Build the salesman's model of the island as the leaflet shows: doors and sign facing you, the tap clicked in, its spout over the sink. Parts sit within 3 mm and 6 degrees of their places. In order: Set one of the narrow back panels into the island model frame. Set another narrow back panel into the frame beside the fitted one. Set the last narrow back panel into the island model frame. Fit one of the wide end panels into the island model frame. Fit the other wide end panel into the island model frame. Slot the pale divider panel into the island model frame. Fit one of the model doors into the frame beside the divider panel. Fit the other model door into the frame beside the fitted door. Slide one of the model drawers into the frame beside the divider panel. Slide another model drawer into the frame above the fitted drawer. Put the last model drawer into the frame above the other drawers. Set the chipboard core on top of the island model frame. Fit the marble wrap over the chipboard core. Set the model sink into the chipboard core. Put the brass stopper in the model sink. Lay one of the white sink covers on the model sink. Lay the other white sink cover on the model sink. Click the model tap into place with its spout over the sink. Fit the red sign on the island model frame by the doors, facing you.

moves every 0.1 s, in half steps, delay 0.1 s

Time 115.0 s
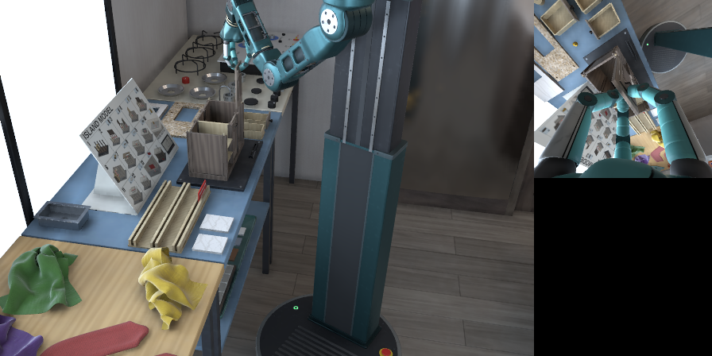C533 R473699728503600498534497406002t500494651i514508652m495503650e509681672

R499520499501500501500
R499518499
R500510500
hold
hold
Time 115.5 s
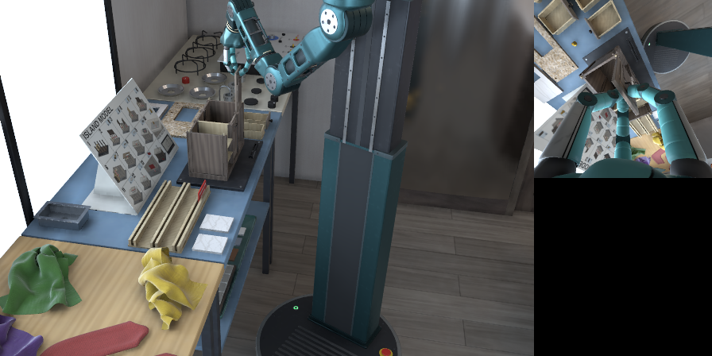C533 R473703728502600499534498406002t500494651i514508652m495503650e511684670

hold
R501522499
R500548500
R500574500
R500590500
R501600499
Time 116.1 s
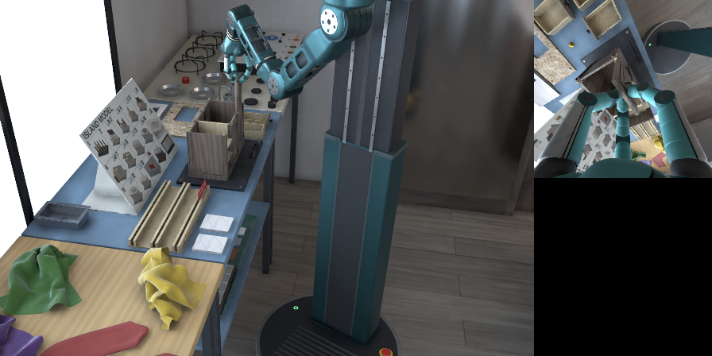C533 R473713728502600499534498406002t500494651i514508652m495503650e513687667

R501596499
R501578499
R499558499
R500538500
R500524500t500522485i469482476m527484477
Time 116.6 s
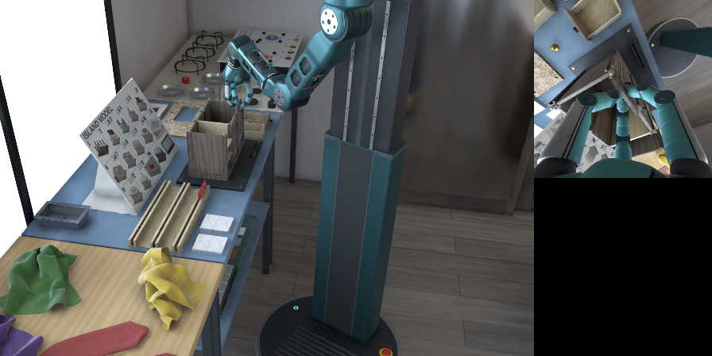C533 R473736728502600498533498406002t500494651i514508652m495503650e517692661

R500512500t500514490i476486483m519489484
Rt500499498i490494495m503498496
Rt500488501i501501500m490506501
Rt500487502i503502500m489507502
Rt500488502i503502500m488507503
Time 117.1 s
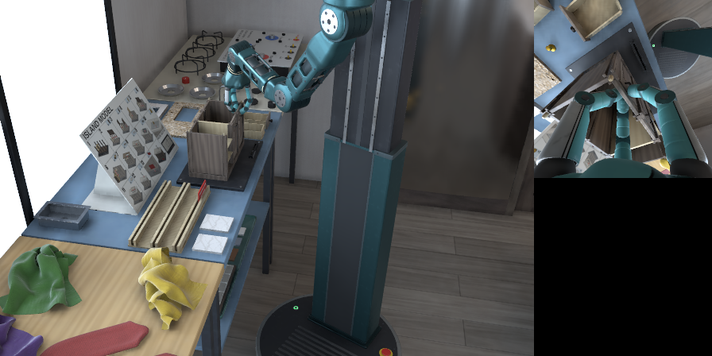C533 R473739728502600499534498406007t500490650i515508652m493504650e518693661

Rt500495501m493504502
Rt500499500i502501501m498501501
Rt500501500
Rm501499500
hold
hold
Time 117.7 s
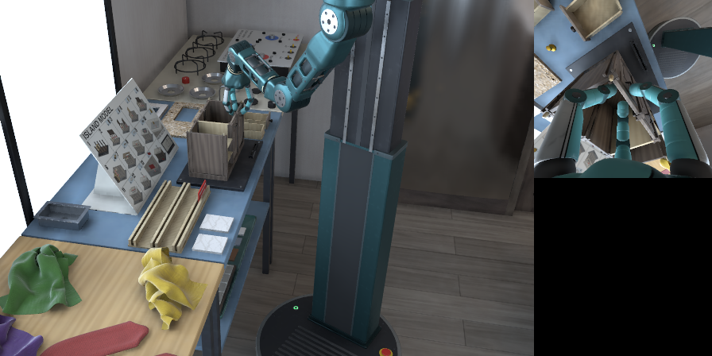C533 R473739728502600499534498406024t500480652i518510653m483510653e518693661

Ri499499500
R500496500
R500482497
R499468496
R496468487500498500500
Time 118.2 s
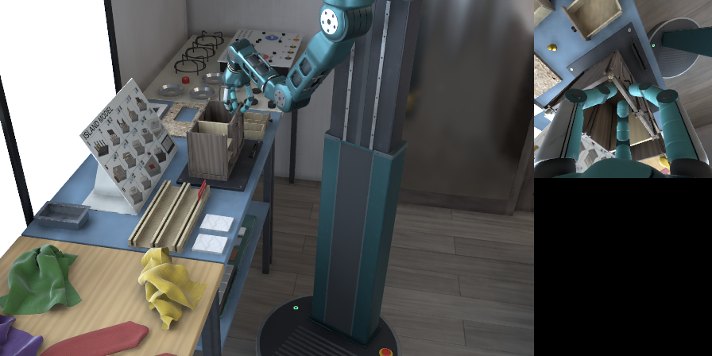C533 R473737728502600499534498406023t500480652i517510653m483510653e518693661

R492472477500494500500
R485474456499490499500
R479472442499488499500
R480478446500490500500
R486488458500492500500
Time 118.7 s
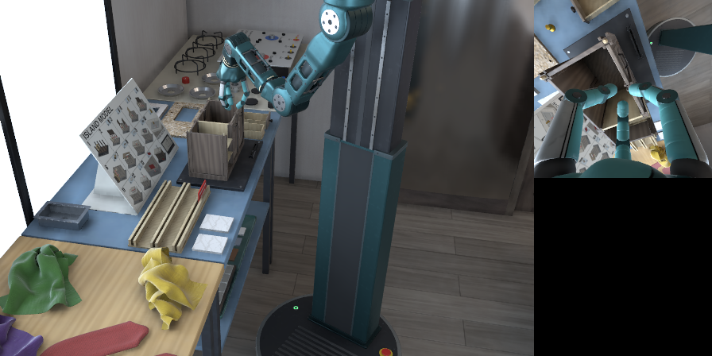C533 R469729718502600499541498409023t500480652i517510653m483510653e517694657

R493496476
R497498494
hold
hold
B499500501
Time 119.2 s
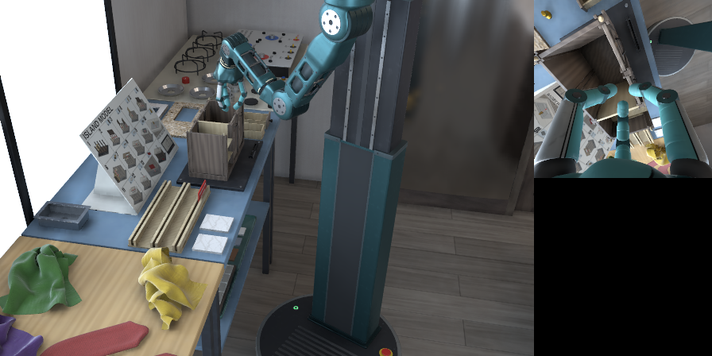C533 R468728714502600499543498410023t500480652i517510653m483510653e517696654

B494500505
B483500512
B471499521
B459499530
R506500509 B450498535
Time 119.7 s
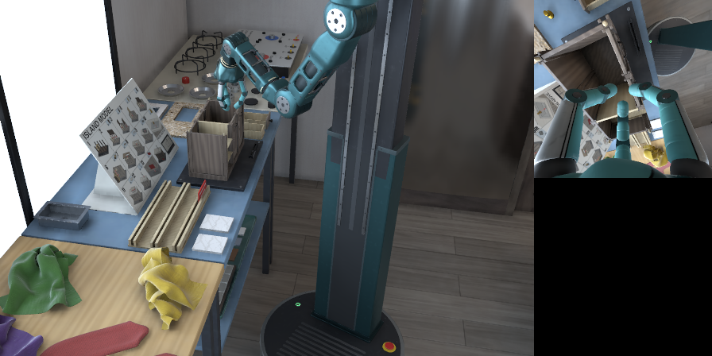C533 R469728716503600499547498412023t500480652i517510653m483510653e520696659

B443498539
B439498543
R499500499500498500500 B436497545
B436497546
B439498542
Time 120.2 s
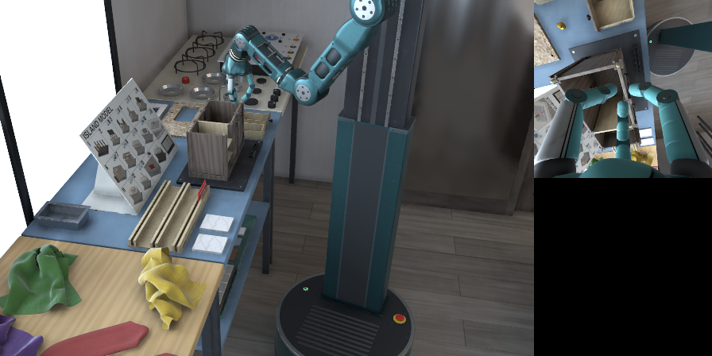C533 R475728729502600500561498421023t500480652i517510653m483510653e533696679

B444498538
B451498535
B460499529
B471499519
R497500494 B483499512
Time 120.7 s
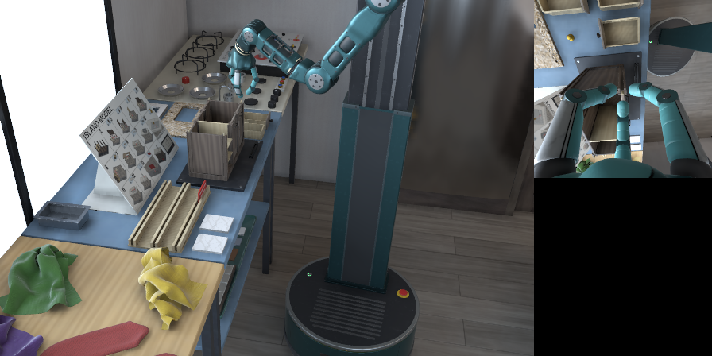C533 R478728742502600499571498429023t500480652i517510653m483510653e542696700

R499500496 B494500503
B499500492
B498500480
B496500468
B495500457
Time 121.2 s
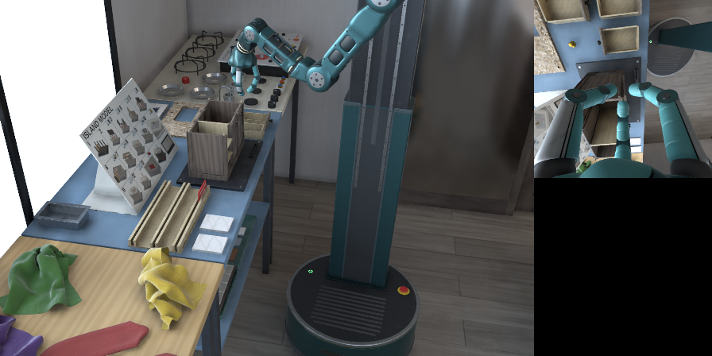C533 R479728746503600500569498428023t500480652i517510653m483510653e543696705

R503500508499502501500 B494500447
B492500439
B491500433
R501500499 B491500427
B491500423
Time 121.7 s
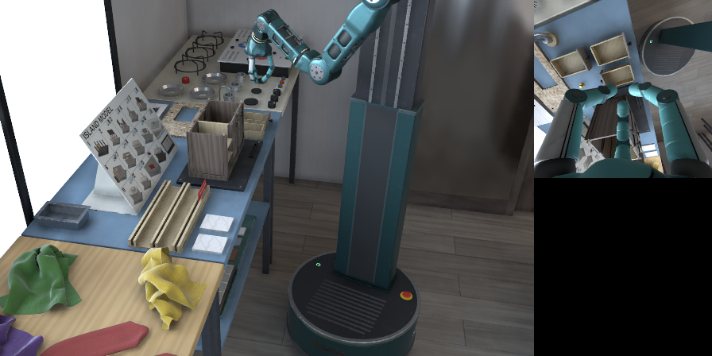C533 R493728774502600499551498414023t500480652i517510653m483510653e546696718

B490500421
B490500422
B491500425
B492500430
B492500437
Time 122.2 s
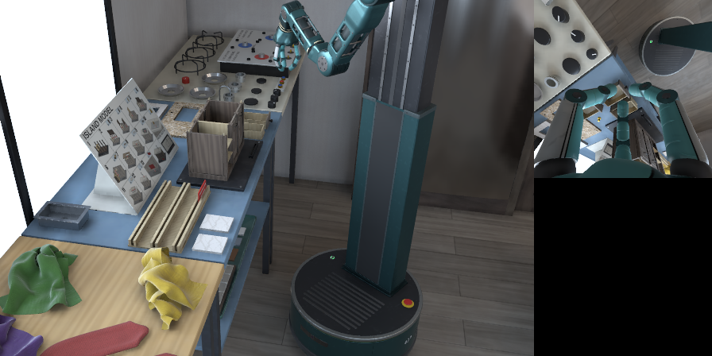C533 R519728803501600498525498403023t500480652i517510653m483510653e554696734

B493500445
R499500499 B494500455
B496500466
R499500499 B497500478
R497500497 B499500490
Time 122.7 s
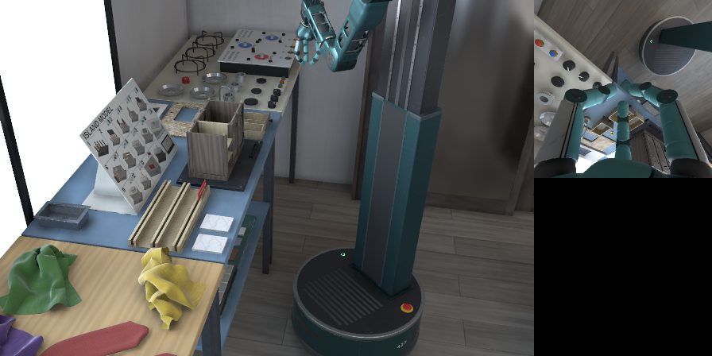C533 R538728816501600498507498400023t500480652i517510653m483510653e562696743

hold
hold
hold
hold
hold
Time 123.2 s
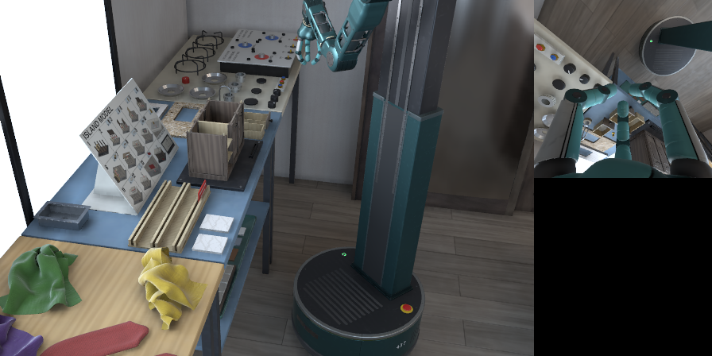C533 R539728816501600498506498400023t500480652i517510653m483510653e562696743

R500502500
R500514500e500514500
R500530500e500532500
R500544500e500542500
R500550500e500544497
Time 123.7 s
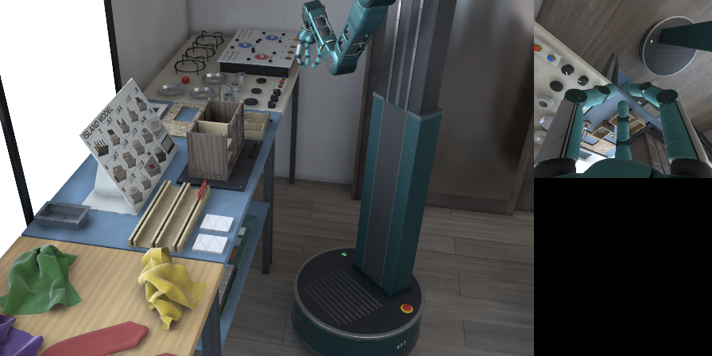C533 R539733816501600498506498400023t500480652i517510653m483510653e562699743

R500550500e501544496
R500544500e501542499
R501538499e500540500
R501526499e499538504
R500512500e499522504
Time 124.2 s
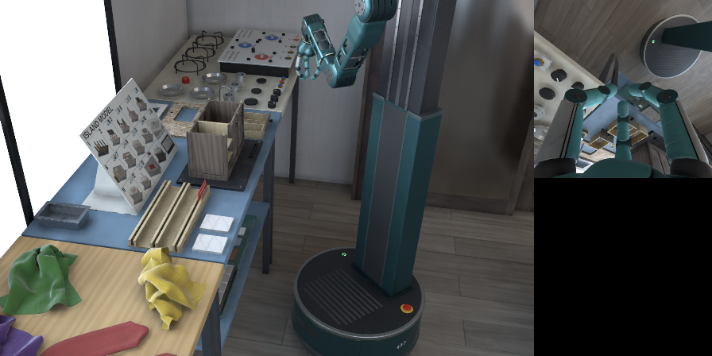C533 R539745816501600498506498400023t500480652i517510653m483510653e562711743

hold
hold
hold
hold
R483508483500496500500t500497500i502501500m498501500
R462516467500492500500
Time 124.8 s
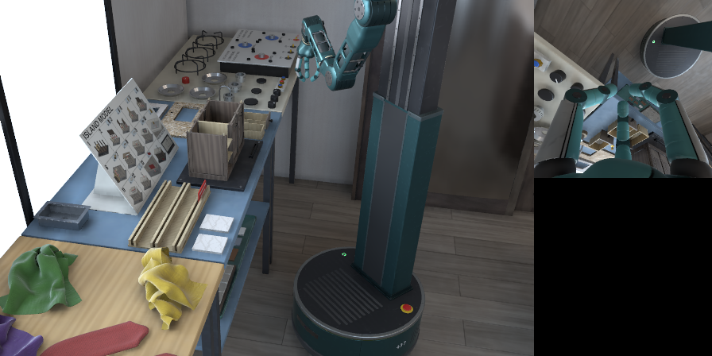C533 R539746816501600498507498400023t500480652i517510653m483510653e562714742

R444524452501488501500i502501500
R431528442501486501500
R427532435501486501500
R427534435501486501500
R425534436501484501500
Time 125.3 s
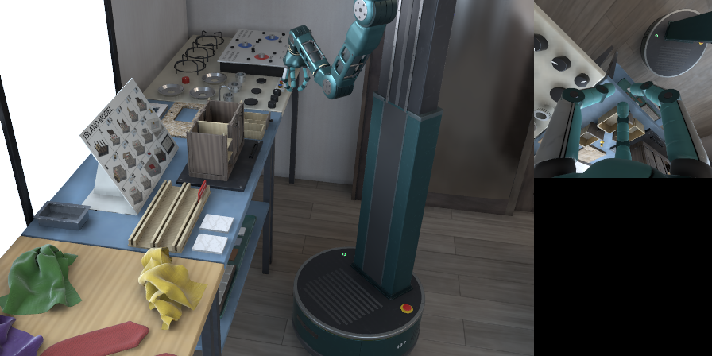C533 R522753801501600500518500402027t500477652i519511653m481511653e559718731

R425532436499484501500
R428532436499484501500
R434530442501486501500
R446524454501490501500
R462516467500492503500
